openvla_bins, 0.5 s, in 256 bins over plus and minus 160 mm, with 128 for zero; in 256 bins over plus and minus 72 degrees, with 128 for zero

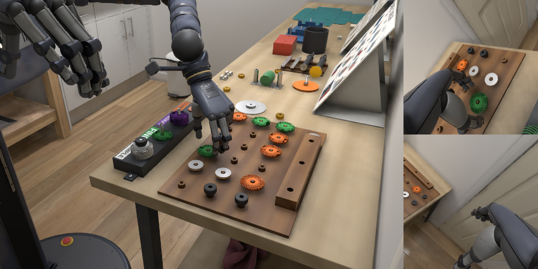R -169 -68 389, 1 86 51, 96 14 -24, 96, tips 15 -12 123, 21 106 124, 4 106 125, -13 107 122, -28 104 102. L 16 15 800, 1 86 52, -56 -42 71, 64, tips 15 -7 124, 24 -86 125, 7 -86 126, -10 -40 66, -22 -39 59. Base. Camera 472, -1 -86 -51

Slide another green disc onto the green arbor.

128 128 128 128 128 128 255 128 128 128 128 128 128 128 128 128 128 128 128 128 128 128 127 140 136 128 128 128 125 128 122 128 127 136 128 128 136 128 128 128 128 128 128 128 128 128 128
